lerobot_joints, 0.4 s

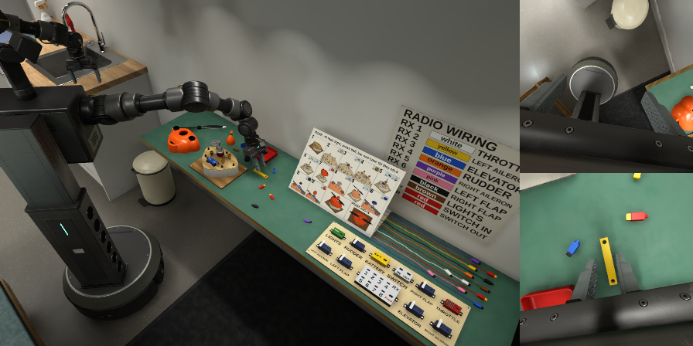R joints 36 109 -91 69 -50 11 18, 21 -885 53, -27 -25 -93, -68 73 0, 28. L joints 143 -13 -133 90 -30 51 -159, 484 -41 289, 0 0 -100, 0 -100 0, 110. Torso joints 723. Base. Camera -1129 -773 1113, 72 -7 -69, -9 -100 0
{"right_j1.pos": 36.0, "right_j2.pos": 108.7, "right_j3.pos": -91.1, "right_j4.pos": 68.8, "right_j5.pos": -50.3, "right_j6.pos": 11.1, "right_j7.pos": 18.4, "right_grip.pos": 25, "left_j1.pos": 143.3, "left_j2.pos": -13.0, "left_j3.pos": -133.1, "left_j4.pos": 89.9, "left_j5.pos": -30.2, "left_j6.pos": 51.5, "left_j7.pos": -159.0, "left_grip.pos": 100, "t1.pos": 722.8, "forward.pos": 0.0, "left.pos": 0.0, "turn_left.pos": 0.0}

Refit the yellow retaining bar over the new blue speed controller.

{"right_j1.pos": 36.7, "right_j2.pos": 107.2, "right_j3.pos": -93.6, "right_j4.pos": 68.5, "right_j5.pos": -48.3, "right_j6.pos": 10.6, "right_j7.pos": 19.7, "right_grip.pos": 25, "left_j1.pos": 143.2, "left_j2.pos": -13.0, "left_j3.pos": -133.1, "left_j4.pos": 89.8, "left_j5.pos": -30.2, "left_j6.pos": 51.5, "left_j7.pos": -159.0, "left_grip.pos": 100, "t1.pos": 722.7, "forward.pos": 0.1, "left.pos": 0.0, "turn_left.pos": 0.0}
